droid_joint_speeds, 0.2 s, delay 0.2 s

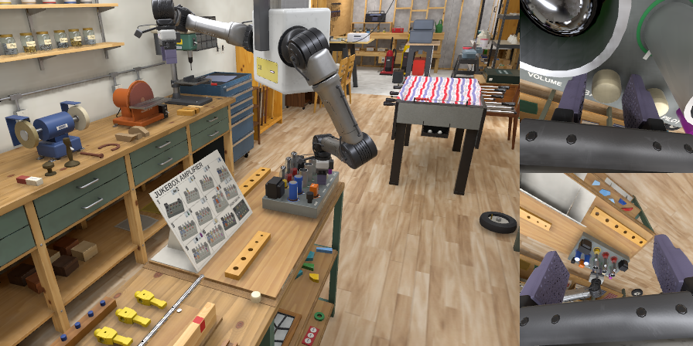R joints 106 45 -87 121 -73 97 -103, 415 -170 627, 0 0 -100, 0 -100 0, 94. L joints -25 18 -92 97 -26 -81 66, -161 8 91, 0 0 -100, -50 -87 0, 41. Torso joints 660. Base. Camera 624 1345 808, -32 -86 -41, -93 36 -2

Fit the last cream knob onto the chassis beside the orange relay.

[0.00, 0.00, 0.00, 0.00, 0.00, 0.00, 0.00, 0.00, -0.10, 0.16, 0.04, 0.51, -0.08, -0.30, -0.03, 0.62, 0.000, 0.000, 0.000, 0.00]
